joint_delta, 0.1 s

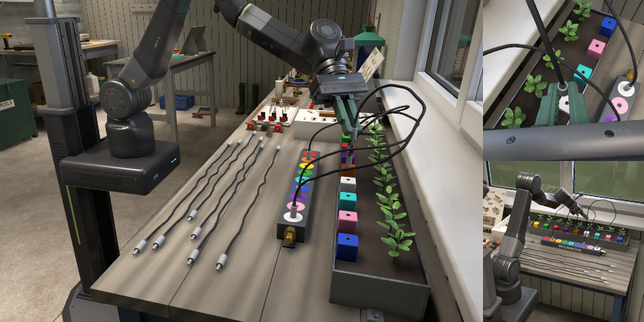R joints 5 44 74 -53 46 87, 718 -221 1050, 36 -60 -71, -86 -52 0, 11. Torso joints 453. Base. Camera 678 -957 1278, -24 89 -39, 97 25 -1

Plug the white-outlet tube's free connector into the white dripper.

R508532532443456572489
